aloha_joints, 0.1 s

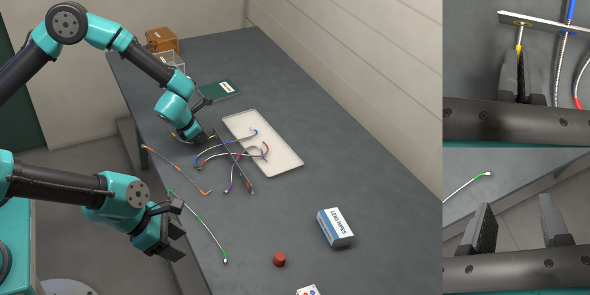R joints 10 7 118 101 -21 62, 525 -382 189, 65 -25 -71, -25 -96 11, 50. L joints -9 47 88 112 -27 66, 733 111 30, 57 6 -82, 10 -99 0, 4. Camera 429 -876 953, 26 68 -69, 95 -32 4
[-0.156, 0.816, 1.529, 1.960, -0.474, 1.146, 0.04, 0.170, 0.117, 2.056, 1.768, -0.375, 1.082, 0.53]

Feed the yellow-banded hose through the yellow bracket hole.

[-0.170, 0.821, 1.528, 1.810, -0.456, 1.294, 0.00, 0.170, 0.118, 2.056, 1.768, -0.375, 1.082, 0.53]
